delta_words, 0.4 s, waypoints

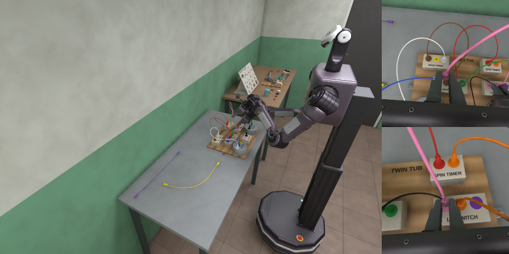R 374 1009 1529, -52 79 32, 52 0 85, 11. L 287 816 1353, -53 79 31, 51 1 86, 11. Base. Camera 1095, -2 56 83, 100 4 0

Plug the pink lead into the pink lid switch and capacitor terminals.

R left 1 up 1 near 1 close 11 L left 1 near 1 close 11
